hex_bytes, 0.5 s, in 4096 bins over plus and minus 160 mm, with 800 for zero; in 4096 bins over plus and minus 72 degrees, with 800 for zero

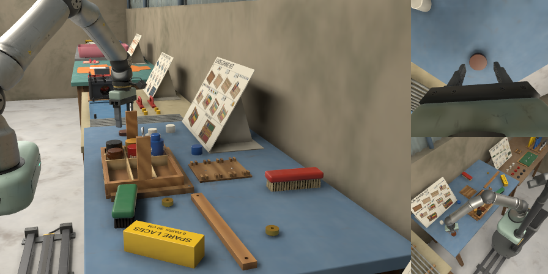R -299 391 1529, 1 100 0, -38 0 -92, 65. Base. Camera 441, 0 28 96, 100 0 0

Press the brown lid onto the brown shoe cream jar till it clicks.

7E57DC858800800800685800800800
